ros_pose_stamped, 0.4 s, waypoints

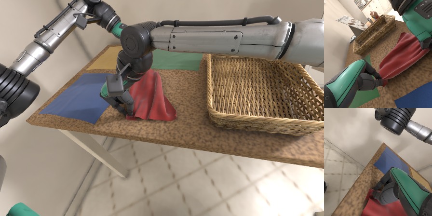R 426 266 815, -1 0 -100, -14 99 0, 0, tips 14 32 124, 17 46 124, 7 45 63, -10 42 56, -22 42 51. L 630 311 854, 0 0 -100, -15 99 0, 0, tips 15 -40 126, 18 -54 126, 7 -45 63, -10 -43 56, -22 -42 51. Base. Head 22 28. Camera 242 35 1096, 59 33 -74, 35 -93 -14
right_pose: {position: {x: 0.4264, y: 0.2657, z: 0.8154}, orientation: {x: 0.071, y: -0.997, z: 0.001, w: 0.003}}
right_gripper: {position: 0.0000}
right_thumb: {thumb_x: 0.0145, thumb_y: 0.0325, thumb_z: 0.1245}
right_index: {index_x: 0.0175, index_y: 0.0464, index_z: 0.1241}
right_middle: {middle_x: 0.0067, middle_y: 0.0446, middle_z: 0.0632}
right_ring: {ring_x: -0.0103, ring_y: 0.0420, ring_z: 0.0562}
right_little: {little_x: -0.0217, little_y: 0.0415, little_z: 0.0511}
left_pose: {position: {x: 0.6295, y: 0.3115, z: 0.8536}, orientation: {x: -0.074, y: 0.997, z: 0.000, w: 0.001}}
left_gripper: {position: 0.0000}
left_thumb: {thumb_x: 0.0150, thumb_y: -0.0403, thumb_z: 0.1260}
left_index: {index_x: 0.0183, index_y: -0.0535, index_z: 0.1264}
left_middle: {middle_x: 0.0066, middle_y: -0.0447, middle_z: 0.0628}
left_ring: {ring_x: -0.0098, ring_y: -0.0427, ring_z: 0.0559}
left_little: {little_x: -0.0219, little_y: -0.0417, little_z: 0.0511}
base: {forward: 0.0000, left: 0.0000, turn_left: 0.000}
head: {pan: 0.386, tilt: 0.488}

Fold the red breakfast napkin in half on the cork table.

right_pose: {position: {x: 0.4280, y: 0.2616, z: 0.8120}, orientation: {x: 0.071, y: -0.997, z: -0.005, w: 0.002}}
right_thumb: {thumb_x: 0.0156, thumb_y: 0.0448, thumb_z: 0.1211}
right_index: {index_x: 0.0190, index_y: 0.0358, index_z: 0.1195}
right_middle: {middle_x: 0.0067, middle_y: 0.0444, middle_z: 0.0632}
right_ring: {ring_x: -0.0101, ring_y: 0.0432, ring_z: 0.0556}
right_little: {little_x: -0.0215, little_y: 0.0419, little_z: 0.0505}
left_pose: {position: {x: 0.6298, y: 0.3115, z: 0.8532}, orientation: {x: -0.074, y: 0.997, z: -0.003, w: 0.001}}
left_gripper: {position: 0.0008}
left_thumb: {thumb_x: 0.0159, thumb_y: -0.0582, thumb_z: 0.1200}
left_index: {index_x: 0.0193, index_y: -0.0376, index_z: 0.1207}
left_middle: {middle_x: 0.0066, middle_y: -0.0445, middle_z: 0.0634}
left_ring: {ring_x: -0.0099, ring_y: -0.0430, ring_z: 0.0558}
left_little: {little_x: -0.0216, little_y: -0.0417, little_z: 0.0511}
base: {forward: 0.0002, left: -0.0004, turn_left: -0.001}
head: {pan: 0.385, tilt: 0.488}
